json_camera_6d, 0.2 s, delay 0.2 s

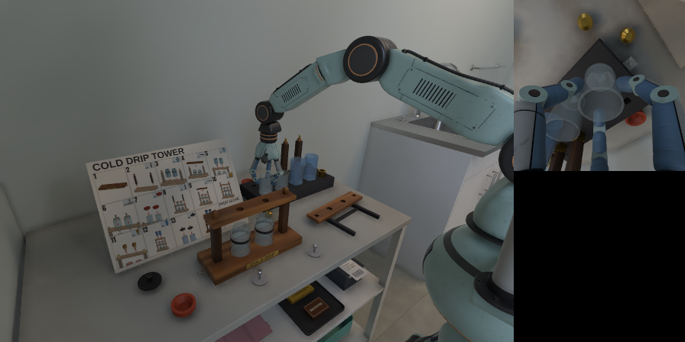R 36 30 1022, -3 91 42, -77 -29 57, 46, tips 0 -29 146, 27 16 146, -28 16 146. Base. Camera 568, 3 -91 -42
{"arm": {"position": [0.036, 0.030, 1.022], "rotation": [-0.638, 0.309, -0.706, -0.770, -0.287, 0.570], "gripper": 0.046, "thumb": [0.000, -0.029, 0.146], "index": [0.027, 0.016, 0.146], "middle": [-0.028, 0.016, 0.146]}, "base": [0.000, 0.000, 0.000]}

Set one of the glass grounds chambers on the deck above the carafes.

{"arm": {"position": [0.037, -0.019, 0.988], "rotation": [-0.638, 0.309, -0.706, -0.770, -0.287, 0.570], "gripper": 0.032, "thumb": [0.000, -0.019, 0.142], "index": [0.013, 0.008, 0.141], "middle": [-0.014, 0.008, 0.141]}, "base": [0.000, 0.000, 0.000]}
